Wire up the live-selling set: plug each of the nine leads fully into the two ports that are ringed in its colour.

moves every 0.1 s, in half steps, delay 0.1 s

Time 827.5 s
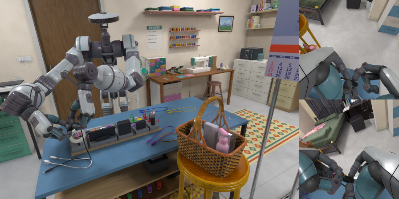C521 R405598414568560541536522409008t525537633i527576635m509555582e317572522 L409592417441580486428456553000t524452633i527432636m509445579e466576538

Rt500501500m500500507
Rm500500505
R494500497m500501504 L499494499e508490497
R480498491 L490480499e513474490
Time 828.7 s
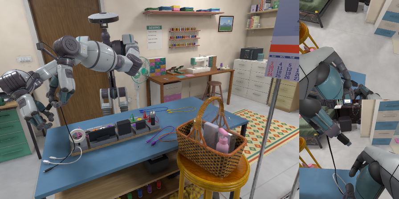C521 R376590426539590521525512404009t524537633i526579635m509555593e286562534 L392557414441580486428456553000t524452633i527432636m509445579e465536527

R433472563472504554500 L473380493e486352494
R440476556477504548500 L484376496e484354504
R452476545483502540500 L493376499e482364513
R467484532489500528500 L499392501e479386516
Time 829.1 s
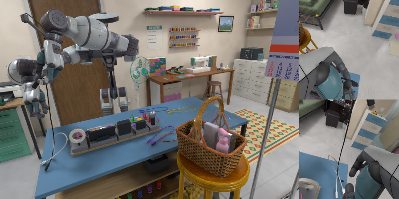C521 R363585436511599504519502402009t524537633i526579635m509555593e274556540 L388536413441580486428456553000t524452633i527432636m509445579e463514527

R482492518494500517500 L501416501e479414516
L501442499e484440513
R499498499500500503500 L501462496e489458511
Le493480504
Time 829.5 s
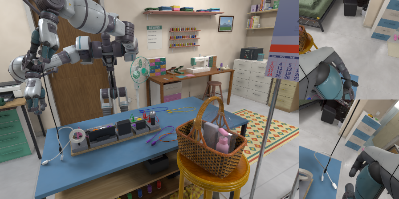C521 R359583439500600499519499402009t524537633i526579635m509555593e271553543 L388520413441580486428456553000t524452633i527432636m509445579e459495530

hold
hold
hold
hold
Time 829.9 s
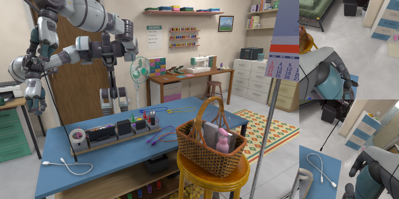C521 R359584439500600500519500402009t524537633i526579635m509555593e271553543 L388519413441580486428456553000t524452633i527432636m509445579e458493530

L500500500
hold
hold
hold
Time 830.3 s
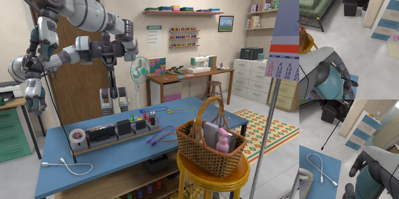C521 R359584439500600500519500402009t524537633i526579635m509555593e271553543 L388519413441580486428456553000t524452633i527432636m509445579e458493530

hold
hold
hold
hold
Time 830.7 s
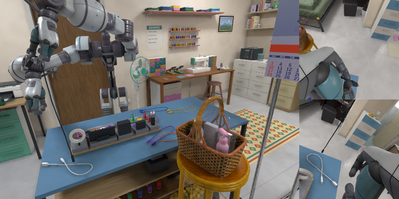C521 R359584439500600500519500402009t524537633i526579635m509555593e271553543 L388519413441580486428456553000t524452633i527432636m509445579e458493530

hold
hold
hold
hold
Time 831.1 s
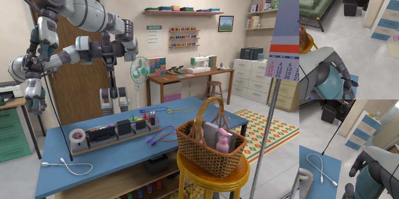C521 R359584439500600500519500402009t524537633i526579635m509555593e271553543 L388519413441580486428456553000t524452633i527432636m509445579e458493530

hold
Lt500496498i501505498m500499499
Lt500498499i500503499m500499500
Lm500500502
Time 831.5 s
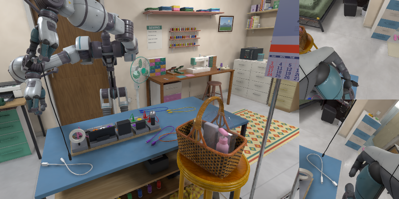C521 R359584439500600500519500402009t524537633i526579635m509555593e271553543 L388519413441580486428456553000t524453633i527432636m509444579e458493530

Lt500497499m500501503
Li501503498m500501503
Li501504498
hold
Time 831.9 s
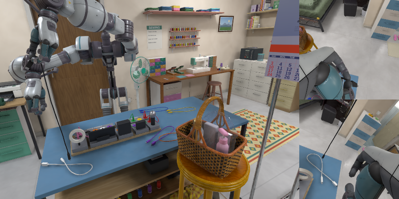C521 R359584439500600500519500402009t524537633i526579635m509555593e271553543 L388519413441580486428456553000t524453633i527432636m509445582e458493530

hold
Lt500496498
Lm500500499
hold
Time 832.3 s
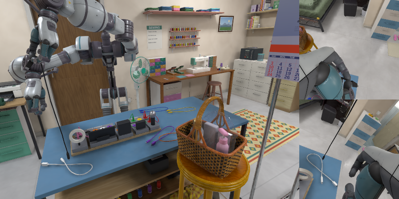C521 R359584439500600500519500402009t524537633i526579635m509555593e271553543 L388519413441580486428456553000t524453633i528432636m509445582e458493530

hold
hold
hold
Lm500500501
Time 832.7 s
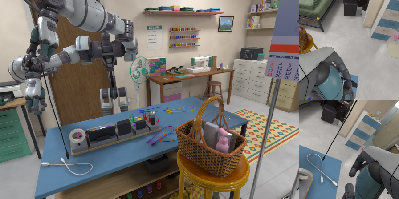C521 R359584439500600500519500402009t524537633i526579635m509555593e271553543 L388519413441580486428456553000t524453633i528432636m509445581e458493530

hold
hold
hold
hold
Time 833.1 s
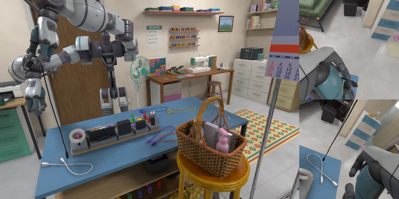C521 R359584439500600500519500402009t524537633i526579635m509555593e271553543 L388519413441580486428456553000t524453633i528432636m509445582e458493530

Lm500500501
hold
hold
hold
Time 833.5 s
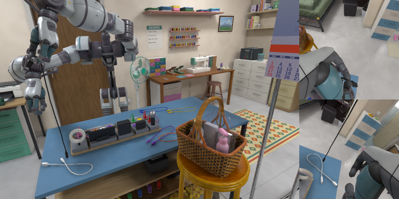C521 R359584439500600500519500402009t524537633i526579635m509555593e271553543 L388519413441580486428456553000t524453633i528432636m509445583e458493530

hold
Lm500500501
hold
hold
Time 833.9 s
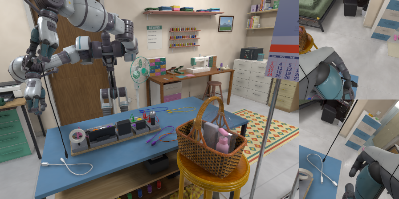C521 R359584439500600500519500402009t524537633i526579635m509555593e271553543 L388519413441580486428456553000t524453633i528432636m509445583e458493530

hold
hold
hold
hold
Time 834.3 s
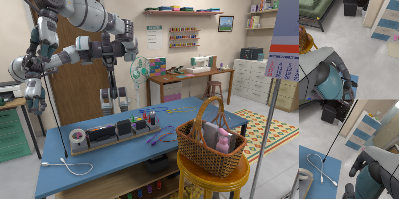C521 R359584439500600500519500402009t524537633i526579635m509555593e271553543 L388519413441580486428456553000t524453633i528432636m509445584e458493530

Lm500500501
hold
hold
hold
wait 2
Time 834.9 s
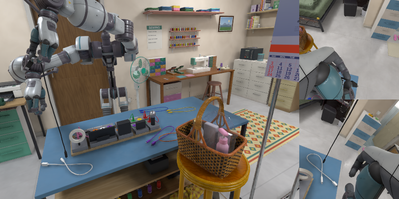C521 R359584439500600500519500402009t524537633i526579635m509555593e271553543 L388519413441580486428456553000t524453633i528432636m509445585e458493530

hold
hold
hold
hold
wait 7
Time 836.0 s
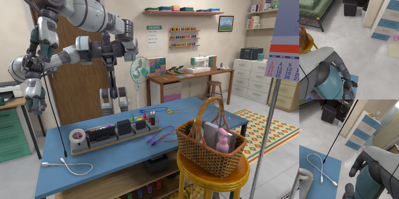C521 R359584439500600500519500402009t524537633i526579635m509555593e271553543 L388519413441580486428456553000t524453633i528432636m509445585e458493530

hold
hold
hold
hold
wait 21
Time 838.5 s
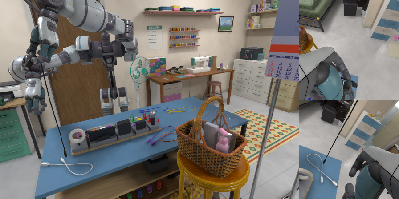C521 R359584439500600500519500402009t524537633i526579635m509555593e271553543 L388519413441580486428456553000t524453633i528432636m509445585e458493530

hold
hold
hold
L514500509
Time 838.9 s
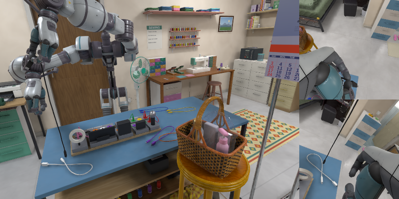C521 R359584439500600500519500402009t524537633i526579635m509555593e271553543 L388519413441580486428456553000t524453633i528432636m509445585e458493530

L528500514
L540498517
L538498518500500500500
L537498520
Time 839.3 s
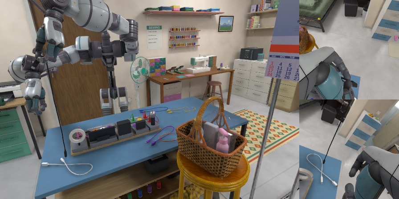C521 R359584439500600500519500402009t524537633i526579635m509555593e271553543 L393519415441580486428456553000t524453633i528432636m509445585e465493531

L535500518
L534500517
L534500517
L537500517e545496511
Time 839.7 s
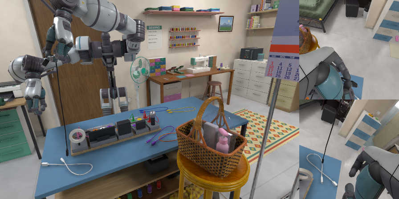C521 R359584439500600500519500402009t524537633i526579635m509555593e271553543 L401519420441580486428456553000t524453633i528432636m509445585e478494532

L538500518
L537498520
L534500517
L521500510
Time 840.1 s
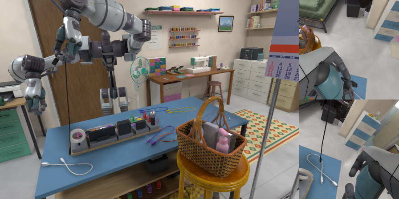C521 R359584439500600500519500402009t524537633i526579635m509555593e271553543 L407519423441580486427456553000t524453633i528432636m509445585e485493534

hold
hold
hold
hold
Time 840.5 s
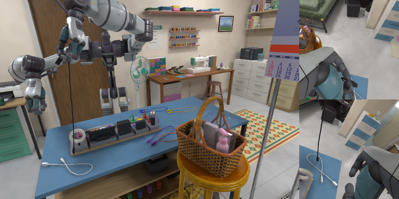C521 R359584439500600500519500402009t524537633i526579635m509555593e271553543 L409519424441580486428456553000t524453633i528432636m509445585e488494535

hold
R503516492 L503516500
R504534482 L503534500
R507560470 L518558501
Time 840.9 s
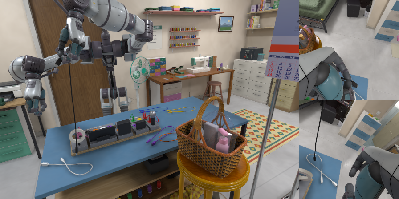C521 R360585438500600500519500402009t524537633i526579635m509555593e271553543 L409520424441580486428456553000t524453633i528432636m509445585e488494535

R510568462 L540568503e549532507
R511560469e518520490 L572568510501500501500e574534517
R509536480 L595562516e588534528
R503510492 L606554521e592532536
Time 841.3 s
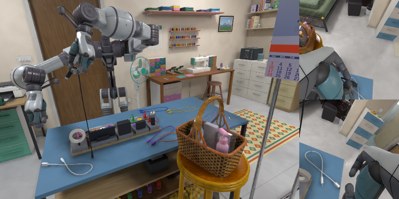C521 R361598432500600501519501402009t524537633i526579635m509555593e276559540 L419534425441580486427456553000t524453633i528432636m509445585e498501536

R503504500 L603556524
L599566520
L596570514
L593576514e571540540
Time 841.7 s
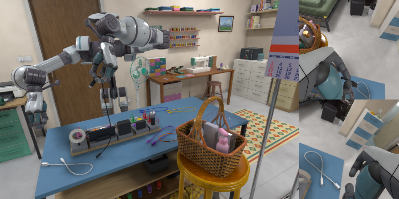C521 R362599432500600500519500402009t524537633i526579635m509555593e276559540 L440546430441580486428456553000t524453633i528432636m509445585e515508544

L589580516e566538541
L585580517e559540540
L578586516e551544537
L564582513e541540530
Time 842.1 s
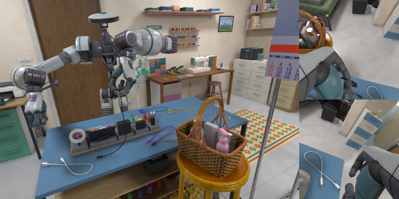C521 R362599431500600500519500402009t524537633i526579635m509555593e276559540 L458563433441580487428455553000t524453633i528432636m509445585e529517551

L547576507e528536523
L528558503
L516534501
L508516503
